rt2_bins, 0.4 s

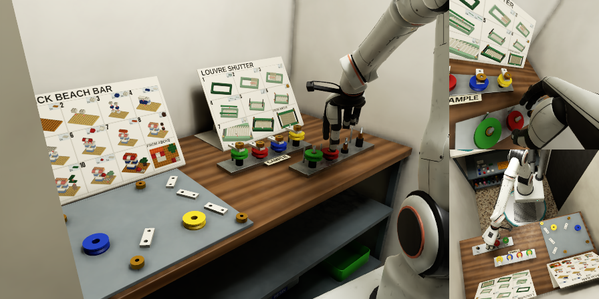R 598 -287 902, 3 -1 -100, 80 -60 3, 63, tips 21 24 177, 34 108 178, 9 109 178, -14 57 94, -30 56 84. Base. Camera -155 471 1330, 81 -41 -41, -45 -89 -1

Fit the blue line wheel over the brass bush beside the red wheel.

0 121 180 159 128 129 149 135 128 128 128 128 128 128 128 128 128 128 128 128 128 128 128 128 128 128
